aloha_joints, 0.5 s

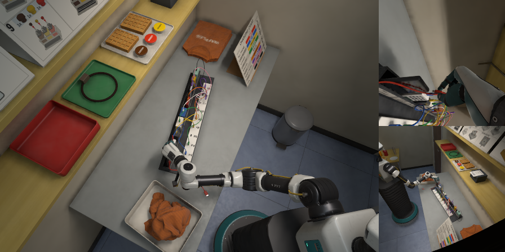R joints 18 25 76 -40 -68 27, 479 -578 179, -20 -70 -68, 82 -51 28, 0, tips 10 37 124, 16 54 126, 7 44 67, -10 41 60, -22 41 54. Torso joints 440. Base. Camera 492 -98 1352, -10 -44 -89, -98 18 2
[0.315, 0.440, 1.333, -0.691, -1.185, 0.471, 0.00, 0.010, 0.037, 0.124, 0.016, 0.054, 0.126, 0.007, 0.044, 0.067, -0.010, 0.041, 0.060, -0.022, 0.041, 0.054, 0.440, 0.000, 0.000, 0.000]

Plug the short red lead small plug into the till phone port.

[0.316, 0.419, 1.300, -0.721, -1.164, 0.497, 0.00, 0.013, 0.042, 0.123, 0.017, 0.049, 0.124, 0.007, 0.044, 0.067, -0.010, 0.041, 0.060, -0.021, 0.041, 0.054, 0.440, 0.000, 0.000, 0.000]
